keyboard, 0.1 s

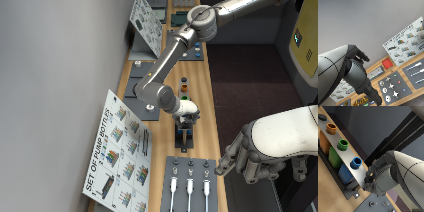R 71 765 674, 0 100 1, 93 0 37, 18, tips 16 33 134, 27 68 135, 7 68 135, -11 47 60. L 145 371 225, 0 100 0, 100 0 -4, 74, tips 9 10 133, 16 -112 134, 6 -47 80, -11 -44 72. Base. Camera 1760, -3 70 71, 100 4 0

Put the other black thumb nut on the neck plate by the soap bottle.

R> r1 e12 x16 thumb 0 3 0 middle 0 -1 0 L> x1
